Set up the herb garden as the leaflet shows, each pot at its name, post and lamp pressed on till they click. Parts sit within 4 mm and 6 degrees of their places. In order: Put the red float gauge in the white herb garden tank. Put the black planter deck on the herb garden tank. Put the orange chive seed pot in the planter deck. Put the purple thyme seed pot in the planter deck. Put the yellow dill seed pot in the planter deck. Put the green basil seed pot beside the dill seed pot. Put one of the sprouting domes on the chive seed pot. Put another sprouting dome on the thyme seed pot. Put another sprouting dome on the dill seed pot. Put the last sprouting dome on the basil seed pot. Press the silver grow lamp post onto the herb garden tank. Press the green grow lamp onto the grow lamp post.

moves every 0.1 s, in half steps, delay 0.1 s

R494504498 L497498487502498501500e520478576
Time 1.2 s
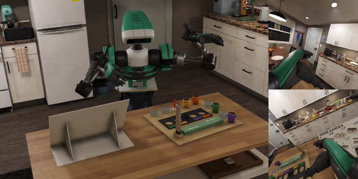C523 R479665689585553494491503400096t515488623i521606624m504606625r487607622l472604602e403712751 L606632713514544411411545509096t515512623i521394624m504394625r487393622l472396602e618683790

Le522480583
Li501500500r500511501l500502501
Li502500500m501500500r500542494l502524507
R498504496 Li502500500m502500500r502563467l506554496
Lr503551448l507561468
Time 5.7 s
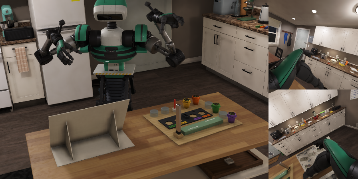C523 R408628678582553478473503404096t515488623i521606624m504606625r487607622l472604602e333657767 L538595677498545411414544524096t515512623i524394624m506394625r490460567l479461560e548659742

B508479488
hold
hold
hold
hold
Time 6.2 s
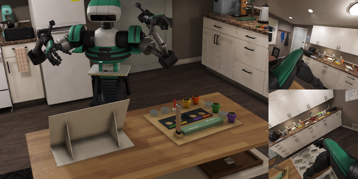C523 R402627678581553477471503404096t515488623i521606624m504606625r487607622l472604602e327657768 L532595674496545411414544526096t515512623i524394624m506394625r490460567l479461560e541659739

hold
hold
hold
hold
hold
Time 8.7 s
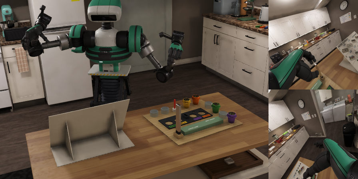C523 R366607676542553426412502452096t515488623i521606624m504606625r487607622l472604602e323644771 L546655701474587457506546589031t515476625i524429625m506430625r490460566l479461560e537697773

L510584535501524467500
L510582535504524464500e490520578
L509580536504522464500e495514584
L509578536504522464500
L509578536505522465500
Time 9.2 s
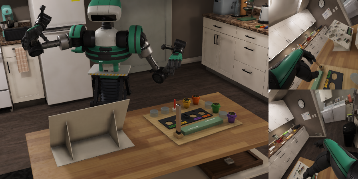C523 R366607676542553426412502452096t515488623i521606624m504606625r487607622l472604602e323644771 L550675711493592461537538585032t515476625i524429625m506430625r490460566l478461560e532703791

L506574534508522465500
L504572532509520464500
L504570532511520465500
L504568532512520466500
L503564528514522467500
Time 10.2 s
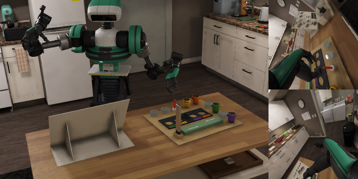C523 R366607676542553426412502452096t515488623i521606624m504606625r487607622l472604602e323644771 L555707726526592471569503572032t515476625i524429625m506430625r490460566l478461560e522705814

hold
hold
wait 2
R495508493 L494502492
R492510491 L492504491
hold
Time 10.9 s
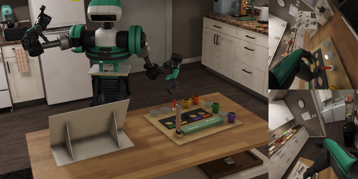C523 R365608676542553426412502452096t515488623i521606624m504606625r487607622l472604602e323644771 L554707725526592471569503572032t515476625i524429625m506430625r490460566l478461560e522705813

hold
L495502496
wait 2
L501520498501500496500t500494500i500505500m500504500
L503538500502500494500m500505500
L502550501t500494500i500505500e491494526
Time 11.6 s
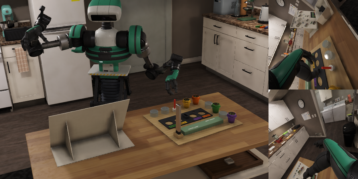C523 R365608675542553426412502452096t515488623i521606624m504606625r487607622l472604602e323644771 L555710725528592471569501572024t515472625i524433625m506433625r490460566l478461560e521705815

L498552499t500495500i500505500m500505500e502486535
L498548499t500496500i500505500m500505500e512480539
L497540497t500495500i500505500m501505500e518478535
L497524497t500495500i500506500m501505500e515484523
Lt500495500i500506500m500505500
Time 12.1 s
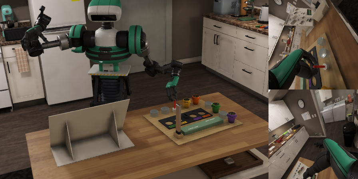C523 R365608675542553426412502452096t515488623i521606624m504606625r487607622l472604602e323644771 L556720725528592472569501572010t515465625i524440626m507441625r490460566l478461560e522702822

L494504498t500495500i500506500m500505500
Li500506500m500501500
Lt500498499i500503500m500502499
Lt500494498i499502499m499504498r500500499l500500499
Lt501490496i499502498m499507497r500500497l501500497
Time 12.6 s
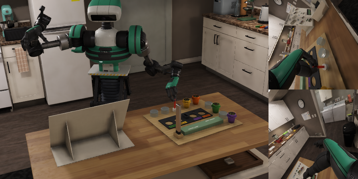C523 R365608675542553426412502452096t515488623i521606624m504606625r487607622l472604602e323644771 L555720725528592472569501572003t515463625i524448625m506442626r490460566l478461560e521702823

Lt501488496i499503498m499507497
Lr500500497
Lt499491497m500508496r500500497l501500498
Ll500500498
Lr500500497l500500498
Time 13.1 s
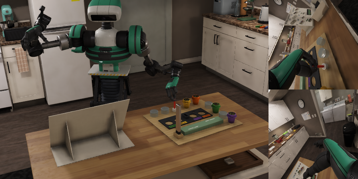C523 R365608675542553426412502452096t515488623i521606624m504606625r487607622l472604602e323644771 L555720725528592472569501572000t517459624i523450624m506443626r491460562l479461556e521702823

Lt497492497m500509496r500500497l500500498
L497492497m500508497l500499498
L497470497t497493497m500507497r499499497l500499498
L482452488501502498500
L459446471501506498500
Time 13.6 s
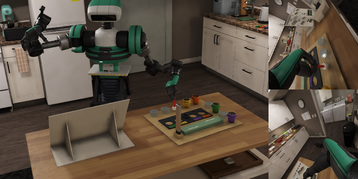C523 R365608675542553426412502452096t515488623i521606624m504606625r487607622l472604602e323644771 L555715725528592471570501572000t517460624i523450624m507442626r490459558l479460553e524701822

L432454454501510498500t496493498m499508496r500499499l500499499
L412464440501516498500
L401474434503518500500
L397478433503520500500r500499499l500499499
L396480432502518501500
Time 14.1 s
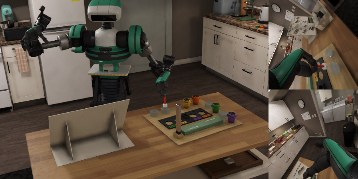C523 R365608675542553426412502452096t515488623i521606624m504606625r487607622l472604602e323644771 L534705712525592469578499562000t517460624i523450624m506443626r490458557l478458551e533700808

L396480432500518500500
L396480432500518500500e513500431
L394480430500520500500e507498425
L392480429502520501500e503496422
L392478429502520501500e497492422
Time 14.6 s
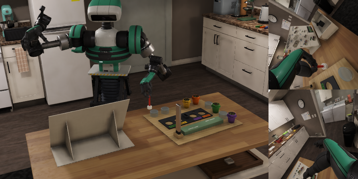C523 R365608675542553426412502452096t515488623i521606624m504606625r487607622l472604602e323644771 L509700696522592467587497550000t516461624i523450624m506443626r490458556l478458551e539698784

L393478432500518503500
L389478437500518503500
L385482444500520503500
L381486453500520503500
L377490463500520503500
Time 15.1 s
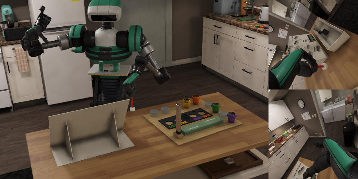C523 R365608675542553426412502452096t515488623i521606624m504606625r487607622l472604602e323644771 L483695682517592465593496536000t516461624i523450624m506443626r490458556l478458551e530695759

L375492472500518503500e453502463
L373494478500518503500t496492497r500499500e452502468
L373494481500520503500e452500470
L374494479500520500500e453496472
L374494479502518501500
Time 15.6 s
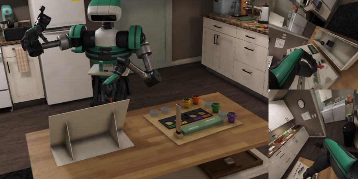C523 R365608675542553426412502452096t515488623i521606624m504606625r487607622l472604602e323644771 L453693677512592463598495521000t515461624i523450624m506443626r490457556l478458551e512692744

L374494479502518501500
L373496481500518503500
L373494481500520503500e459476474
L373494481500520503500e476460467
L376502480500520503500e489448463
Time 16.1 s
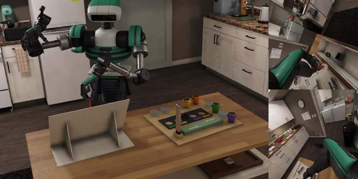C523 R365608675542553426412502452096t515488623i521606624m504606625r487607622l472604602e323644771 L423691672507593463600494505000t514461624i523450624m506443626r490457556l478458551e493683733

L384516480500518503500e487456471
L410534483503512503500e491486492
L446552489502506504500e511518509
L474550494
L488530495
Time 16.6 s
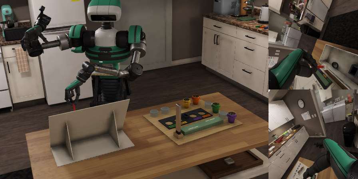C523 R365608675542553426412502452096t515488623i521606624m504606625r487607622l472604602e323644771 L406699670504593463600495497000t514461624i523450624m506443626r490457556l478458551e485676730

hold
hold
hold
hold
L495504493
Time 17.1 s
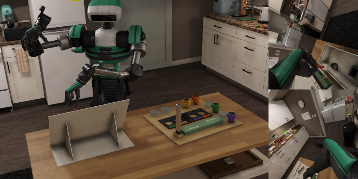C523 R365608675542553426412502452096t515488623i521606624m504606625r487607622l472604602e323644771 L406699670503593463600496497000t514461624i523450624m506443626r490457556l478458551e485677731

hold
L495506493
hold
hold
hold
L495518493503496500500
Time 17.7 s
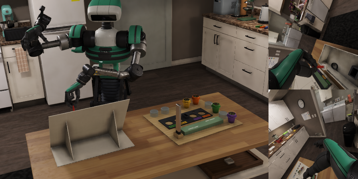C523 R365608675542553426412502452096t515488623i521606624m504606625r487607622l472604602e323644771 L406700670503593463600496497000t514461624i523450624m506443626r490457556l478458551e485677731

L495536493504492501500
L495552493506488502500
L495558493506488502500
L495558493
L495560493502496501500t499492497
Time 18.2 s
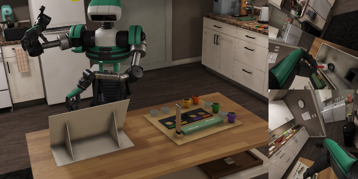C523 R365608675542553426412502452096t515488623i521606624m504606625r487607622l472604602e323644771 L406711670505594467600496504000t514461624i523450624m506443626r490457556l478458551e485681733

L495552493
L495546493
L495534493
L495526493
hold
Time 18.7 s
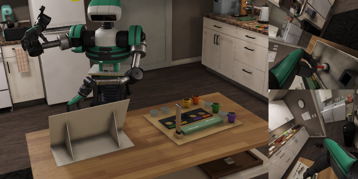C523 R365608675542553426412502452096t515488623i521606624m504606625r487607622l472604602e323644771 L406720670505594467600497505000t515461624i523450624m506443625r490457556l478458551e485684735

hold
hold
L494506492t499494498m500506497
Lt500498499m500502499
Lt500501500i500499500m500499500
Lt500501500i500498500m500499500
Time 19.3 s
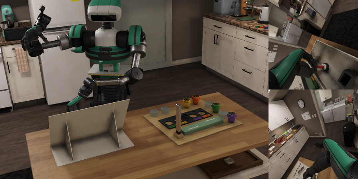C523 R365608675542553426412502452096t515488623i521606624m504606625r487607622l472604602e323644771 L406721670505594467600497505001t515462624i523450624m506443625r490457556l478458551e485684735

Lt500502500i500497500m500498500
Lt500502500i500497500m500498500
Lt500505500i501493501m500494500r500501501l500501501
Lt500505500i501492501m500496500r500500503l501502504
L495504493i501492501r500502506l500501503
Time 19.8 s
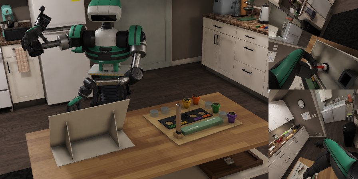C523 R365608675542553426412502452096t515488623i521606624m504606625r487607622l472604602e323644771 L406721670505594467600497505011t515467624i523444624m506438626r490457557l478458551e485684735

Li500495501r500501503l501502505
L497490495t500504500i500494501m500497500r500503504l500500503
L498466496t500510500i500490501m500491500r500502504l500500503
L513454497500496500500t500515500i500485500m500486500l500500502
L538462501500488500500t500517500i500483500m500483500
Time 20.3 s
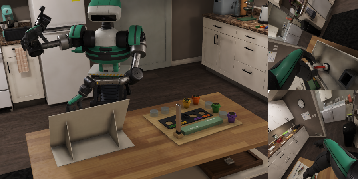C523 R365608675542553426412502452096t515488623i521606624m504606625r487607622l472604602e323644771 L406716670505594466600497505029t515475624i524432626m506431626r490461564l478460557e486683734

L565480507500478500500t500518500i500482500m500483500r500499501
L583494509500468500500i500488500r500499501l500500501
L595502511500460500500
L605506514500458500500
L609510515500458497500l501501501
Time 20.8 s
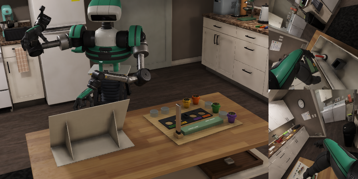C523 R365608675542553426412502452096t515488623i521606624m504606625r487607622l472604602e323644771 L426711673512594467596498529069t515495624i524412626m506412626r490460566l478460559e504690740

L613510513500458497500
L613510513501458498500
L615508515500458500500
L615510515498458499500
L613510513500458497500
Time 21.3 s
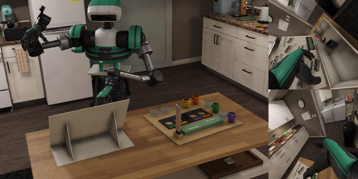C523 R365608675542553426412502452096t515488623i521606624m504606625r487607622l472604602e323644771 L456712678523593473579498561069t515496624i524411626m506411626r490460566l479461560e524693752

L613510513501456498500
L615510512501456498500
L616512513498458499500
L615516512498458499500
L615518512501456498500
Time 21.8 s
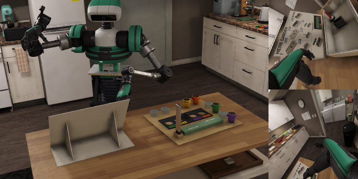C523 R365608675542553426412502452096t515488623i521606624m504606625r487607622l472604602e323644771 L486713683532593481552499585069t515496624i524411626m506411626r490460566l479461560e540691765

L615522512501456498500e576464587
L615524512500458497500e569462589
L615526512498458499500e561462589
L613524511498456499500
L615524512501456498500
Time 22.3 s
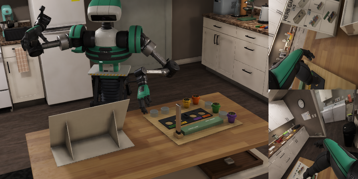C523 R365608675542553426412502452096t515488623i521606624m504606625r487607622l472604602e323644771 L516718688536593493518501598069t515496624i524411626m506411626r490460566l479461560e551686779

L613524513501458498500
L613524513500458497500
L616524513500458497500
L616522513500458497500
L608522514501456498500e503496549
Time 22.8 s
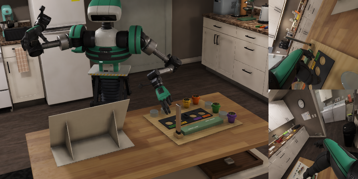C523 R365608675542553426412502452096t515488623i521606624m504606625r487607622l472604602e323644771 L546722693537593505482502598069t515496624i524411626m506411626r490460566l479461560e555683790

L592522511501456498500e499500536
L577520507500464497500e499502530
L563522505500478497500e499502533
L543520504
L518512500
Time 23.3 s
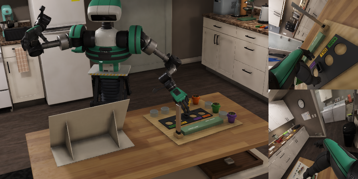C523 R365608675542553426412502452096t515488623i521606624m504606625r487607622l472604602e323644771 L568726697535592515455503589069t515496624i524411626m506411626r490460566l479461560e555683793

L500508497500500500500
hold
L494504495
hold
hold
L494502495
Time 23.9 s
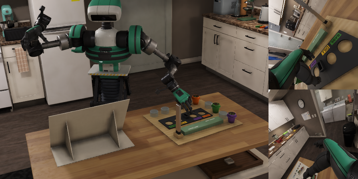C523 R365608675542553426412502452096t515488623i521606624m504606625r487607622l472604602e323644771 L569727697535592514455503589069t515496624i524411626m506411626r490460566l479461560e555683793

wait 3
Li500499500m500501499
Lt500504500i498495500m499512496
Lt501510500i495489500m498535480
Lt500514499i493486499m499540462
Lt501512499i494489498m501530459
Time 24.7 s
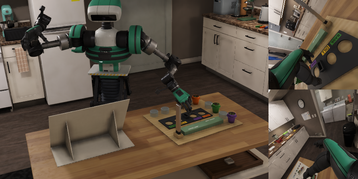C523 R365608675542553426412502452096t515488623i521606624m504606625r487607622l472604602e323644771 L569726697535592514455503589068t515505624i519400625m505445605r490460566l479461560e555683793

hold
Lt500503499
Lm501501494
Lm500499495
L492508494t500490501i499505501
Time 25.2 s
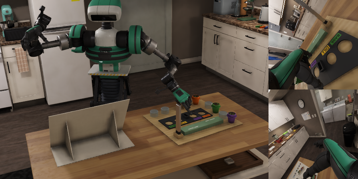C523 R365608675542553426412502452096t515488623i521606624m504606625r487607622l472604602e323644771 L569727697535592514455503589072t515512623i516395624m506457576r490460566l479461560e555683793

L492518491t500484502i499510502
L492530488503500500500t500484501i500512501
L492536491t500487500i500513500
L492534494t500490500i500511500
L495528496i500505500
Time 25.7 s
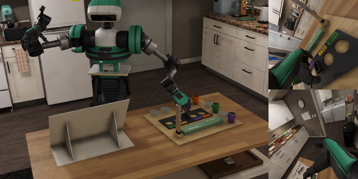C523 R365608675542553426412502452096t515488623i521606624m504606625r487607622l472604602e323644771 L569732696535592516455502589042t515491624i515412625m506456574r490460566l479461560e553685792

L495520496i500505500
Lt500498500i500502500
Lt500494500i500506500m500500498r500500499l500500498
Lt500501500i500501500m500501500r500500501l500499500
Lt500497500i500506500m500501500r499500500l500500499
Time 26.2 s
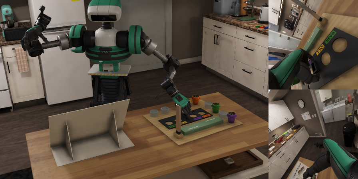C523 R365608675542553426412502452096t515488623i521606624m504606625r487607622l472604602e323644771 L569735696535592515455502589034t515486625i515418625m506457574r490460566l479461559e552686792

Lt500503500i500499500m500500501r500500501l500500501
Li500499500
Lt500498500i500503500
Lt500495500i500505500
hold
Lt500495500i500505500
Lt500496500i500505500
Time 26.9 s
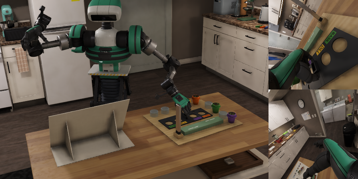C523 R365608675542553426412502452096t515488623i521606624m504606625r487607622l472604602e323644771 L569735696535592515455502589028t515483625i515423626m506456574r490460566l479461560e552686792

Lt500496500i500505500
Lt500496500i500500499
Lt500497499i500504499
Lt500490498i501512498m500500498r500500498l500500498
Lt501483496i502519496m500500497r500500497
Lt501480495i502521495m500500497l501500497
Lm500500497r500500497
Lm500500497r500500497l501499497
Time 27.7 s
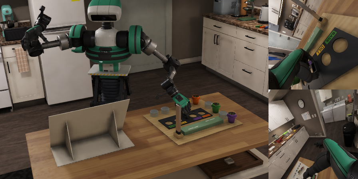C523 R365608675542553426412502452096t515488623i521606624m504606625r487607622l472604602e323644771 L569735696535592515455502589022t515479624i515427625m506456571r491460563l479461557e552686792

Lm500500497
Li503520495m500500497r500500497l500500498
Lm501500497l500500498
Lm501500497r499500497l500500498e496504520
L495502496500500500500e478526523
L494502495m500499497r500499498l500499498e460544524
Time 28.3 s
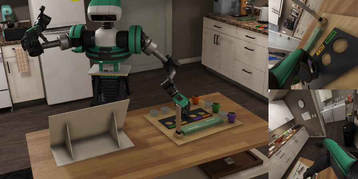C523 R365608675542553426412502452096t515488623i521606624m504606625r487607622l472604602e323644771 L569734696535592515455502589022t515479624i515427625m507456565r490460558l479460553e550688793

Le451550522
L494502495e446548518
L495502496r499499499l500499499e444544514
L495492496e455532510
L494472498e484512510
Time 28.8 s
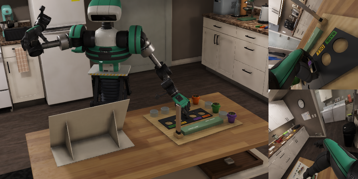C523 R365608675542553426412502452096t515488623i521606624m504606625r487607622l472604602e323644771 L569734696535592515455502589022t515479624i516427625m507455563r490459556l478458551e536701793

L486454499500504500500r500498499
L470446501500508500500
L456454503501518498500
L451468506501530498500
L447478508500538500500
